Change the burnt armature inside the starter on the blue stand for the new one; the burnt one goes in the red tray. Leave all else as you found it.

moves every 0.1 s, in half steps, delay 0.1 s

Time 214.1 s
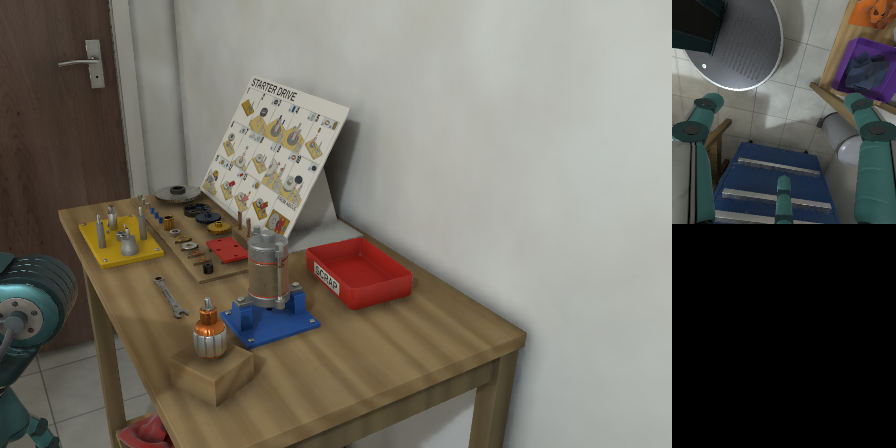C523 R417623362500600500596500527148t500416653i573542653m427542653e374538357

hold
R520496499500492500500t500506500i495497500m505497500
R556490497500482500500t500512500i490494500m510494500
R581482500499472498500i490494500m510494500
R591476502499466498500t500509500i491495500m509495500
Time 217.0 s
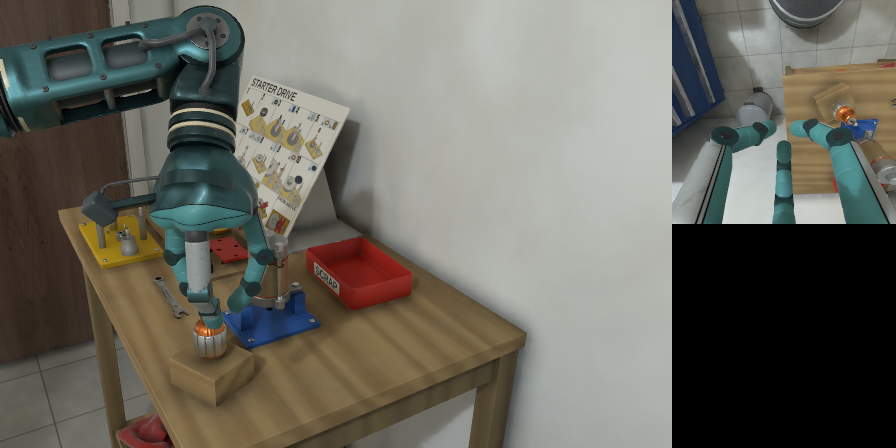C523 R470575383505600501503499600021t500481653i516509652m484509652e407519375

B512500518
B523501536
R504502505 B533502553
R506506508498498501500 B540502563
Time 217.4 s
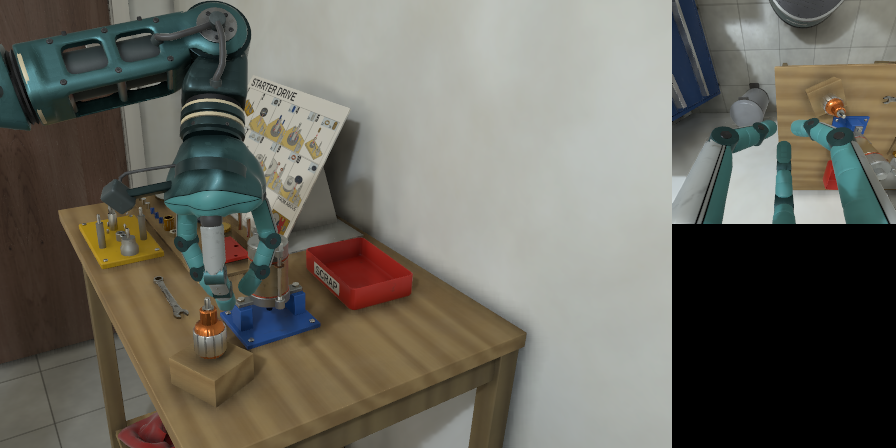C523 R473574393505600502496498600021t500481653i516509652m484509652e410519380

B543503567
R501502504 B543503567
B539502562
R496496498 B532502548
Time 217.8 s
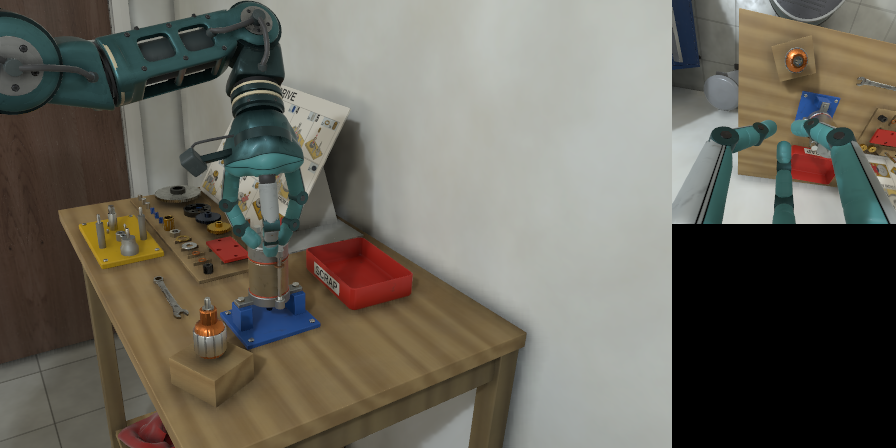C523 R479575431504600502474499597021t500481653i516509652m484509653e420519404

B522501534
B510500516
R499498493
R498496491
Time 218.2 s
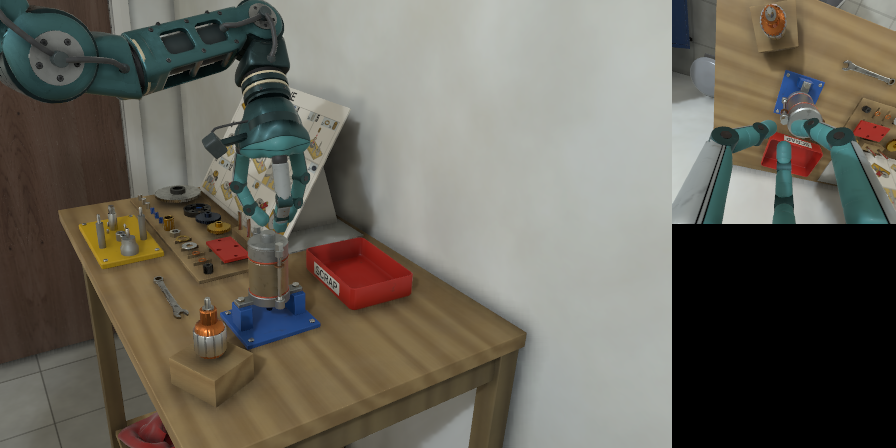C523 R479575442504600502468499595021t500481653i516509653m484509653e422519412

hold
hold
hold
R504508505500514500500
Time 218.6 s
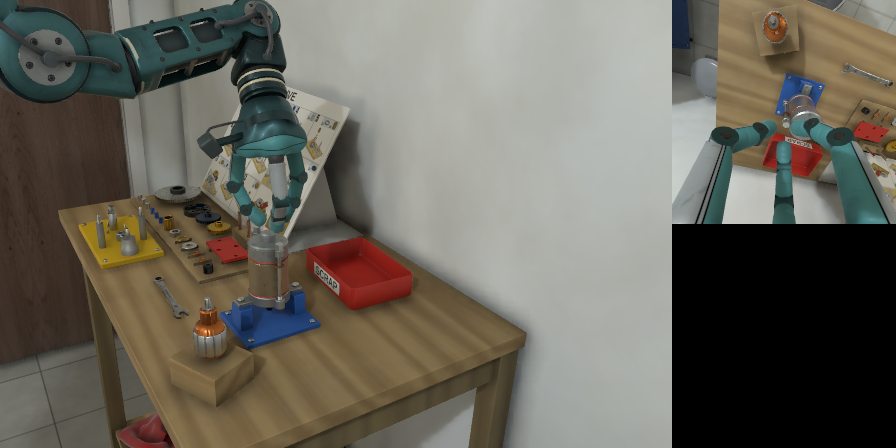C523 R479575440504600503468499595021t500481653i516509653m484509653e422519411

R503512503503528500500
R501514502503536500500
R500516503504538499500
R502516506504538499500
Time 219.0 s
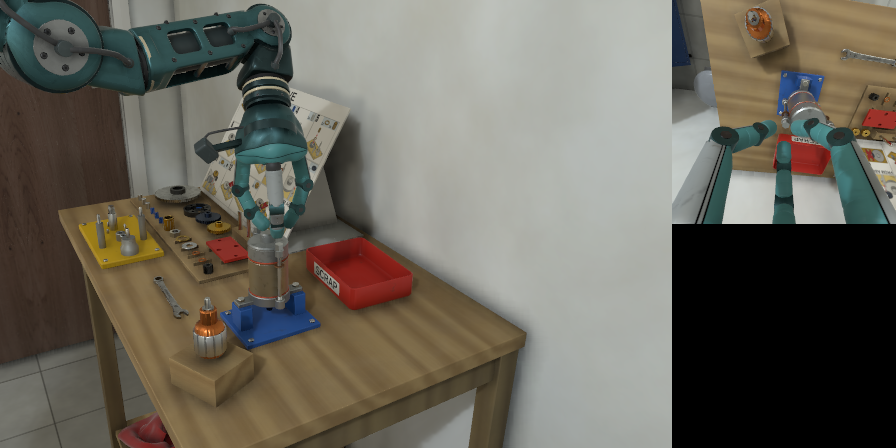C523 R479577441505600503487497599021t500481653i516509653m484509653e424517412

R504516505503536500500
R504512505503530500500
R501510504503524500500
hold
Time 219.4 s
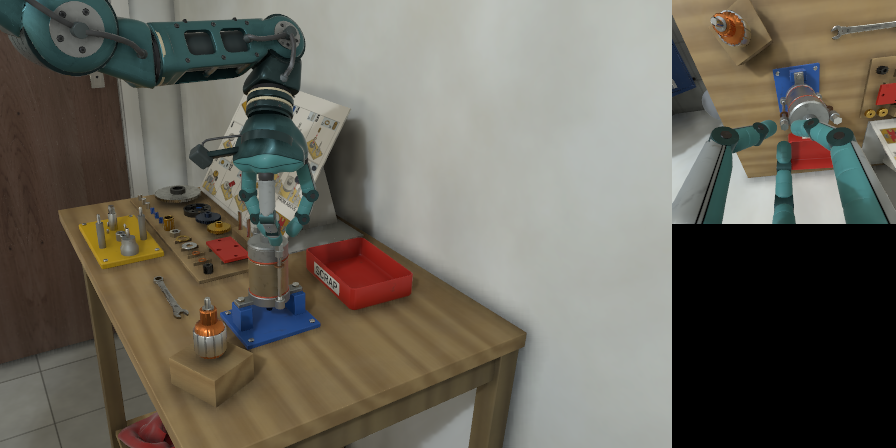C523 R480580442506600504512495599021t500481653i516509653m484509653e428513414

R500502500500504500500
R502500499
hold
R500500500500500500500
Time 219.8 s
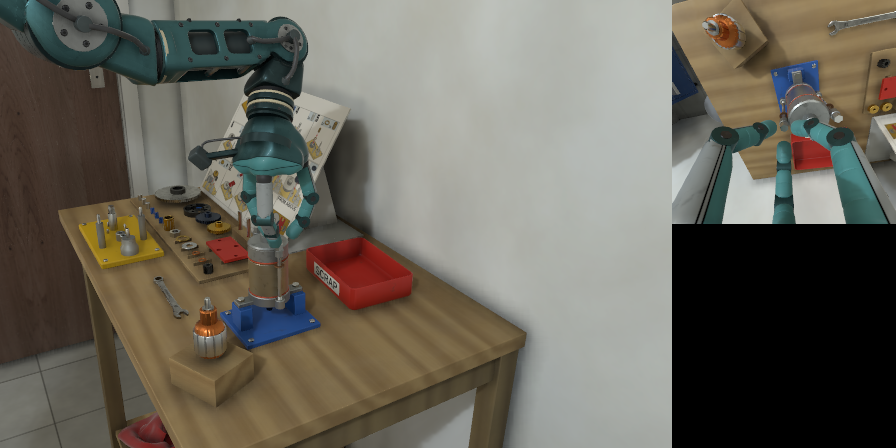C523 R480581442506600504516495599021t500481653i516509653m484509653e429512415

hold
hold
R501514502500500503500t500505500i496497500m504497500
R503526500498500504500
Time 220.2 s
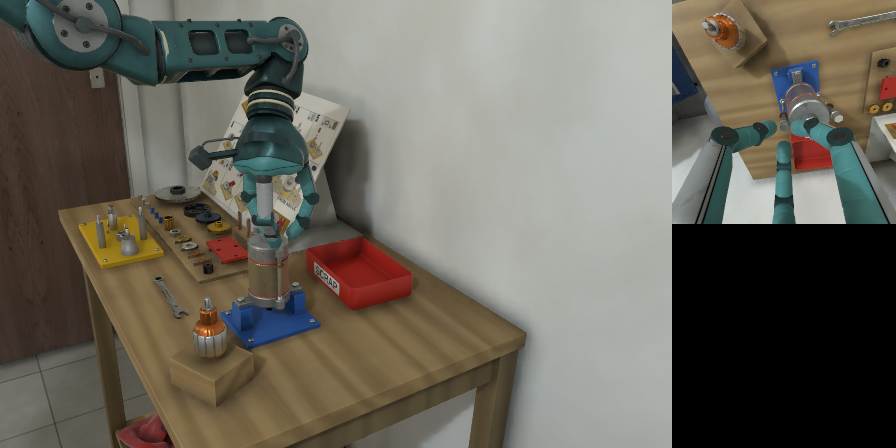C523 R480581442506600504516495599021t500481653i516509653m484509653e429512415

R503520500t500505500i495497500m505497500
R501506502498494501500t500505500i495497500m505497500
R500502500497460500500t500505500i501500500m505497500
R500502500496424498500t500501500m505497500
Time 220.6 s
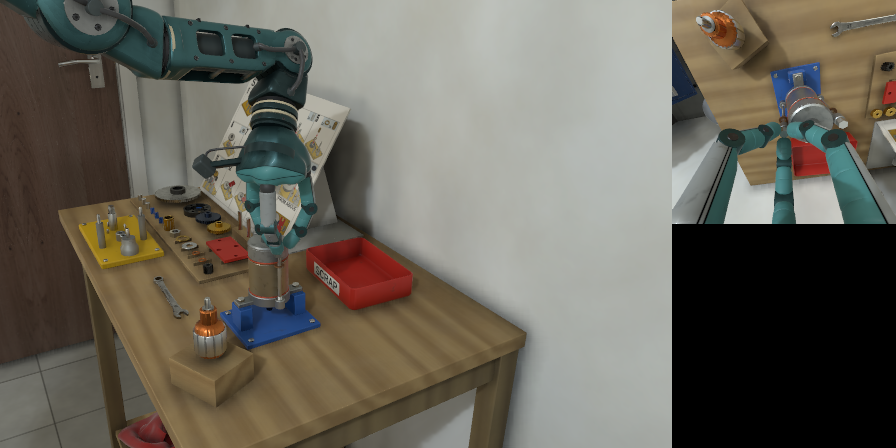C523 R480584442504600503505496600009t500487653i511507653m490506653e430509416

R500504500496404495500t500502499i498499499m502499499
R499502498496400495500t500513492i482490490m516491489
R497502497495400497500t500525485i470482478m527484477
R499502498495400497500t500531478i464479467m534480467
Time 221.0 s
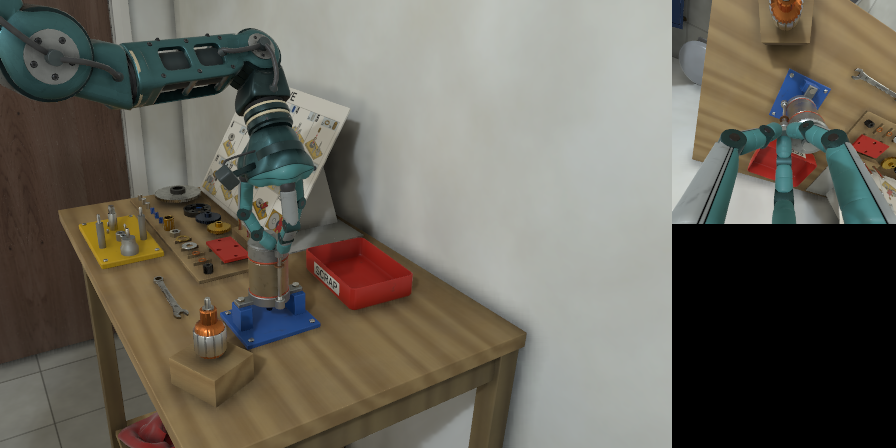C523 R480584443504600504447499585005t500489652i510506652m492505652e422519412

R500500497496400495500t500530479i465480468
R499502496496398495500m532482471
R502508496496400495500t500524483i468482471m530482471
R503508497495400497500
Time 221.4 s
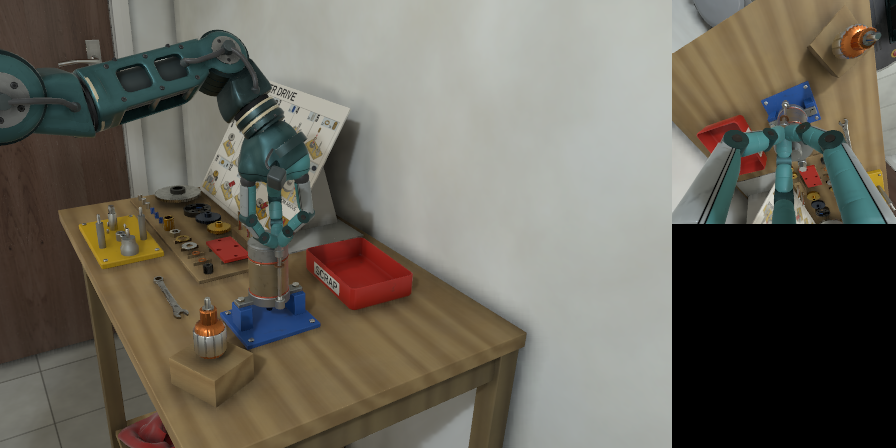C523 R479583443504600503404503528000t500494650i507504650m495503650e413528403

R503508497495400497500
R503506497496406495500
R506500498499440496500t500517489i476486481m523487481
R506492498500484497500t500502498i492496495m506496496
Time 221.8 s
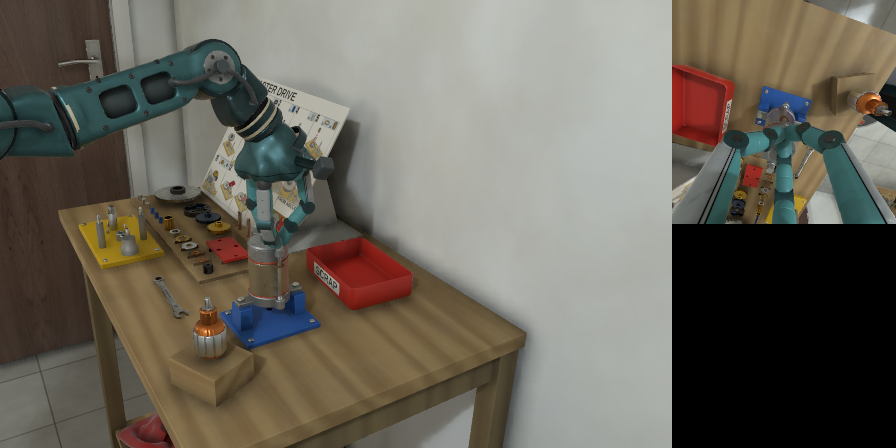C523 R479583442504600503407505463000t500494650i507504650m495503650e409533395

R504492499501538502500t500492502i506503502m493504502
R504494499503582503500t500491502i507504502m492505502
R503498500505608503500t500493502m493504502
R498498501504616502500
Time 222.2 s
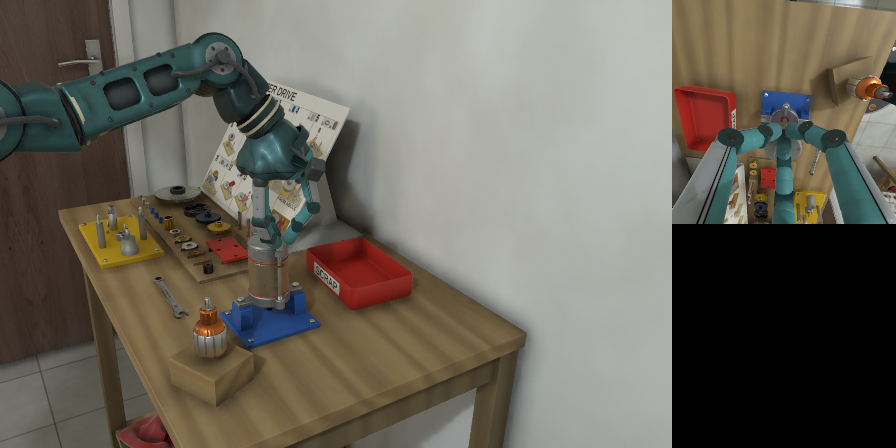C523 R480583442503600503400503507012t500485652i512507652m488507652e410531399

R498498504504618502500
R500498503507620502500
R501500502508620501500
R502500499508620501500
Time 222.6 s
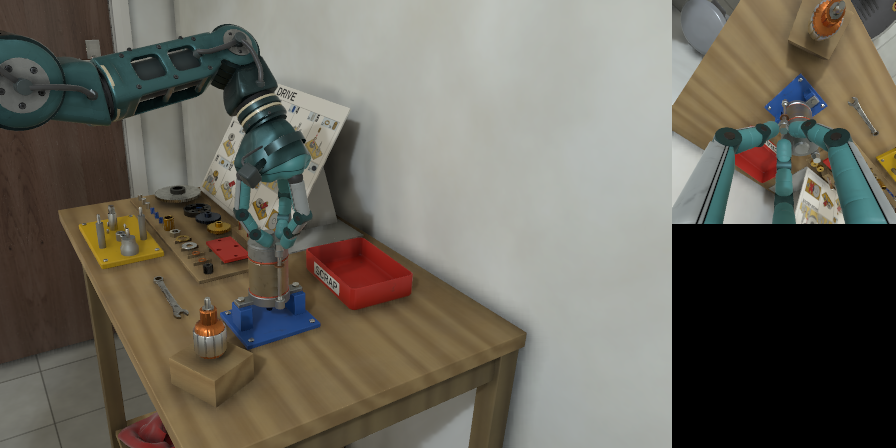C523 R480582442505600504432500574014t500484652i513508652m487508652e416525407

R502500499508620504500
R502500499507616505500t500502500i499500500m501500500
R501504502502580506500t500505500i496498500m504498500
R502512499498532507500
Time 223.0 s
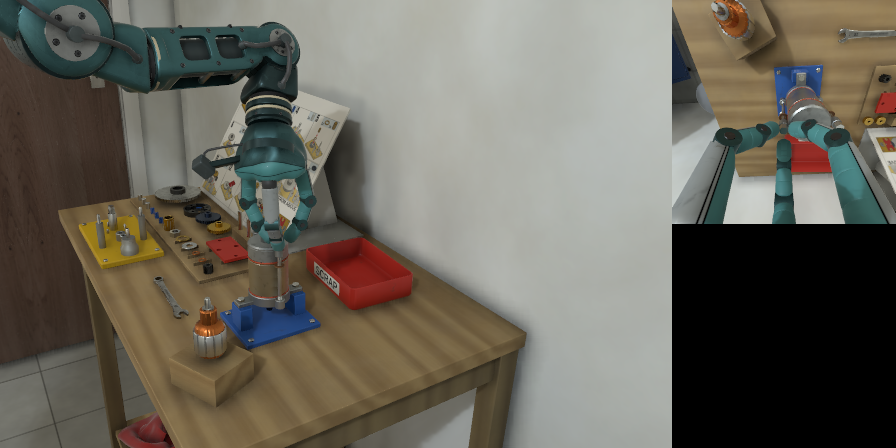C523 R480583442507600505509495599013t500485652i513508652m487508652e427514414

R500512500495474504500t500502500i498499500m502499500
R500506500497430500500t500505497i494496496m506496496
R500504500497406497500t500506497i492496496m507496496
R499502498496400495500t500509496i491495495m508495495
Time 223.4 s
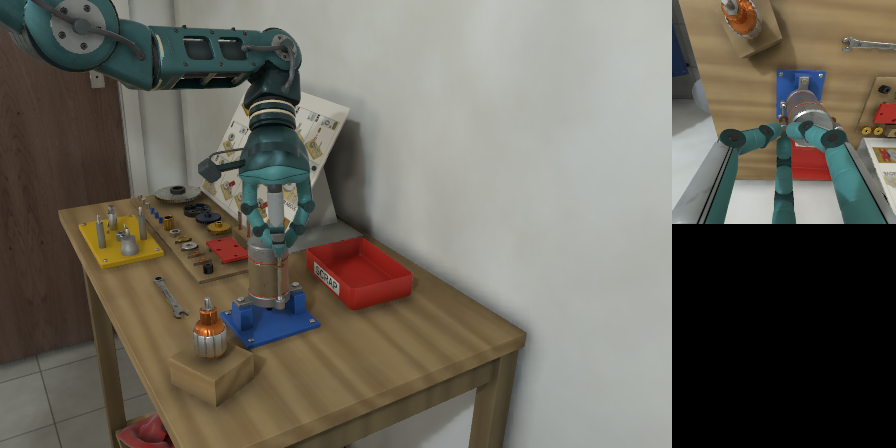C523 R480584442504600504475497597006t500488652i510506652m491505651e425516414

R500500500495398497500i491495495m508495496
R500502500495398497500t500509496i490494495m509495495
R500502500496400495500t500510495i489493494m510494494
R499502498496402495500t500511495i488493493m511493494
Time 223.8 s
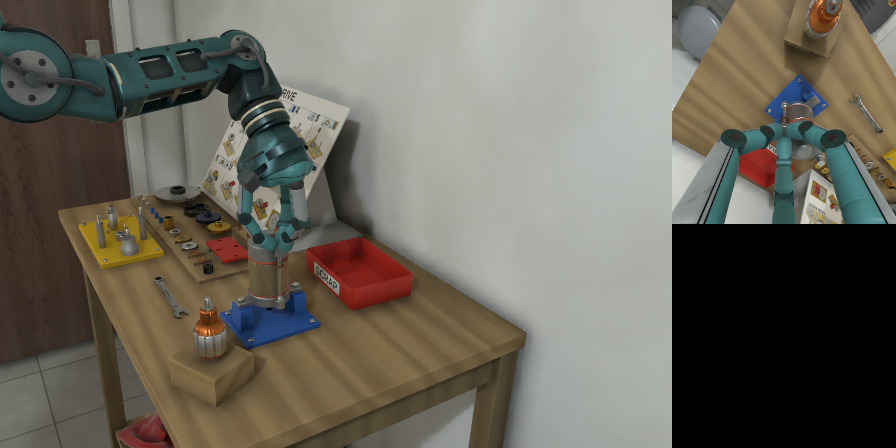C523 R480584443503600503417501556005t500489652i510506652m491505651e415526406

R500502497496400495500t500511494i487492492m512493493
R502502499496400495500t500512493i486492491m513492492
R500502497497400497500t500513493i485491491m514492491
R500502497497404497500t500511494i486492492m513492492
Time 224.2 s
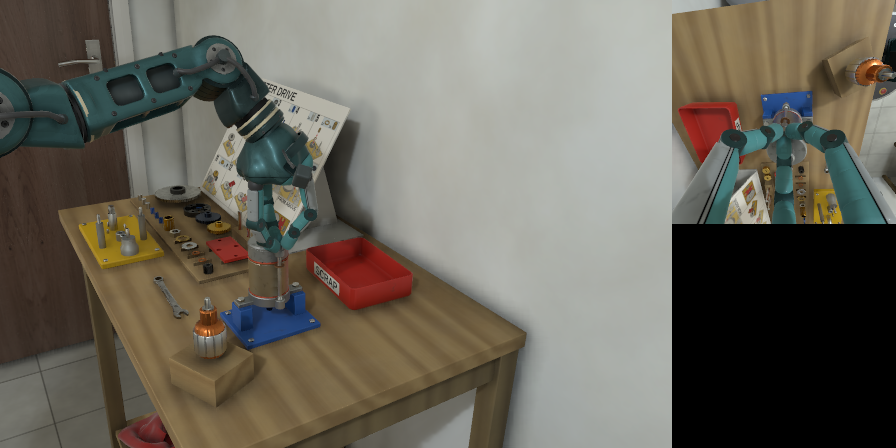C523 R480584442504600502400504496004t500490652i510506652m491505651e410531399

R502496499500434497500t500505498i494497497m505497497
R502488499t500499500i501500500m499500500
R502488499501528502500t500498500i501501500m499501500
R500496500503578503500t500494501i505503501m496503501
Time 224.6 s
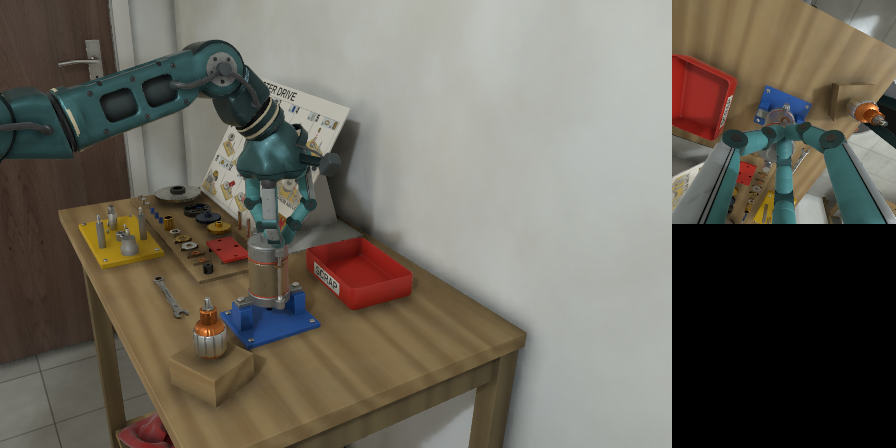C523 R480582442504600503408505461002t500491651i508505651m492505651e409533394

R500500503505606503500t500495501m496502501
R500500503505614503500i503502501m496502501
R500498503505618503500
R500498503506620500500t500499500
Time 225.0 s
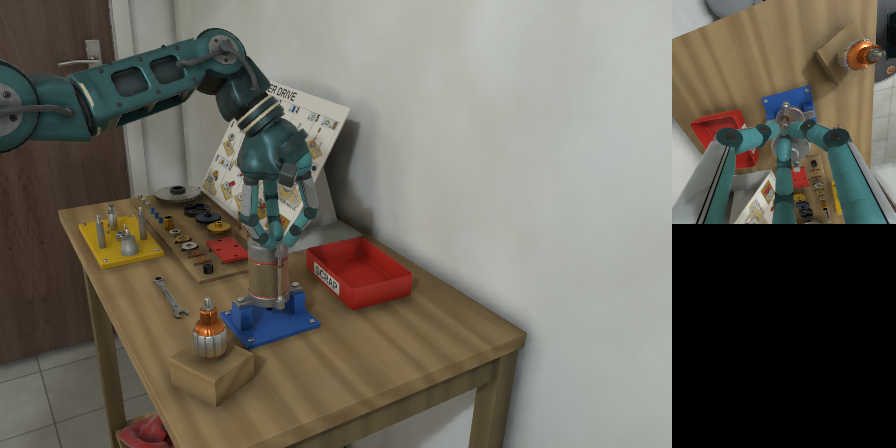C523 R480582442503600503406502534013t500485652i513507652m488507652e411530401

R501500502507620502500
R500500500507620502500
R502498499508620504500
R500498500508618504500
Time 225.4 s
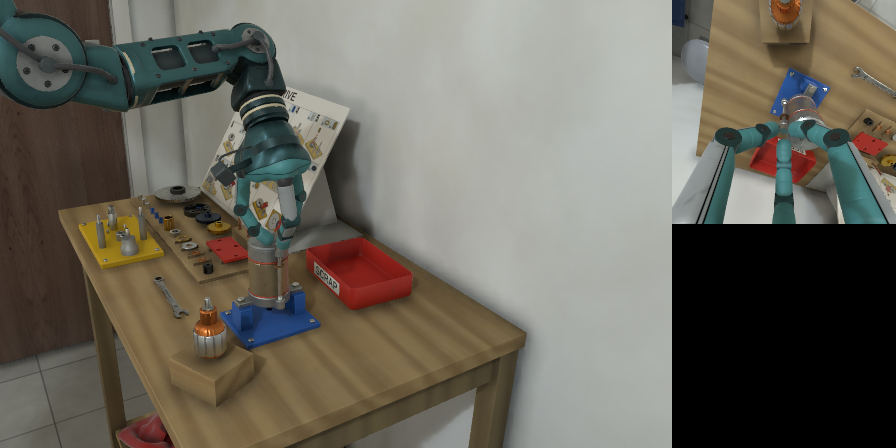C523 R480582443506600505476497597014t500484652i513507652m487508652e423518412

R503504500504588505500t500504500i496498500m504498500
R502512499498542507500
R500514500497486505500t500505500
R500508500496438501500t500504498i495497497m505497497
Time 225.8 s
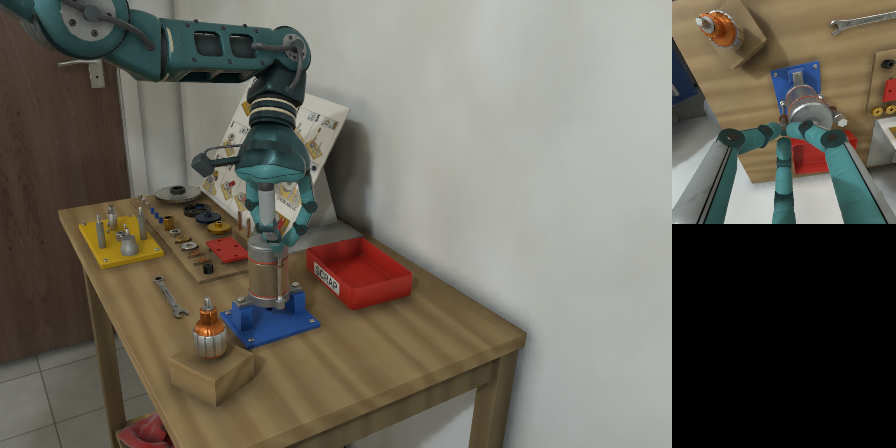C523 R480584442505600503515496599008t500488652i511506653m490506652e431509416

R500504500496410498500t500512494i484491490m514492491
R500502500496400495500t500520488i476486482m523487483
R500502500496398495500t500520487i475485481m523486482
R502502499496398495500t500521487i475485480m523487482
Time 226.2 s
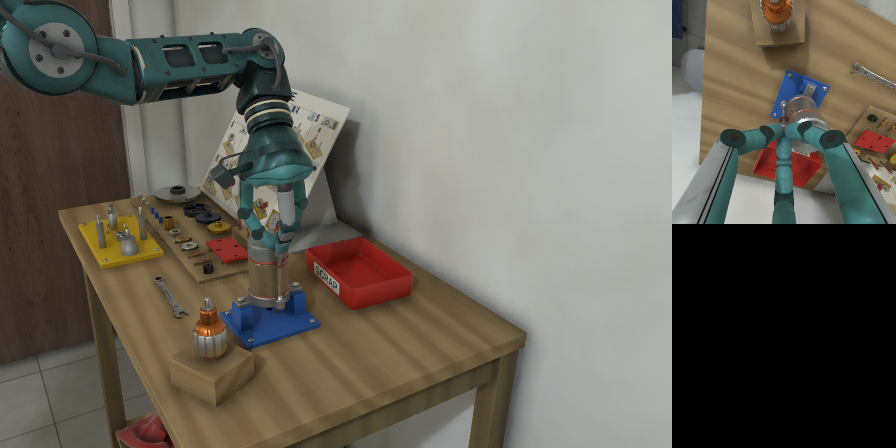C523 R480584443504600503454499589003t500489652i509505651m493504650e423518413

R500506497496400495500t500518489i476486482m518490487
R500508497495400497500t500514491m519489485
R503508497495398497500t500515491m520488485
R503508497496398495500t500515490i477487481m521488483
